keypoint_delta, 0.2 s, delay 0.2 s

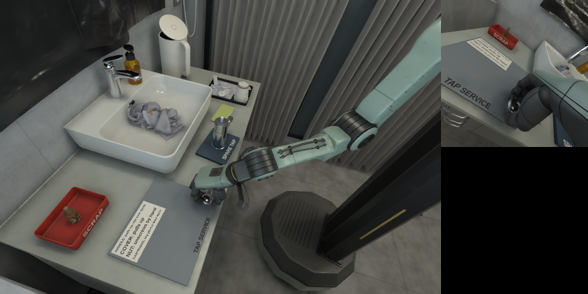R 20 656 362, 0 100 0, -95 0 32, 30, tips 20 29 148, 32 78 150, 8 80 150, -13 48 75. Base. Camera 684, 7 74 67, 100 -10 0

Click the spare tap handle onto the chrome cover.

R500473501486500504515500495t502519496i498489497m500492497r500501496 B500500500
